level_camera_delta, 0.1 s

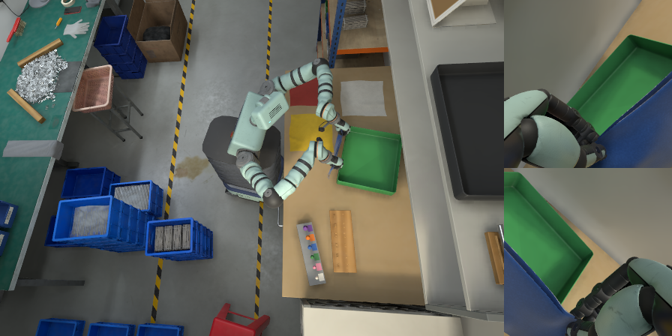R 230 1393 541, 3 100 -1, 96 -3 -28, 0, tips 13 26 104, 18 37 104, 4 38 104. L 281 1393 717, 4 100 -1, -96 4 28, 0, tips 14 -36 103, 16 -48 105, 5 -45 104. Base. Camera 1592, -12 92 37, 99 13 0

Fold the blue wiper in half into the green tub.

R526500507499500497500t504532484i496480488m501490494 L526500509499500497500t502473484i500519491m500509496
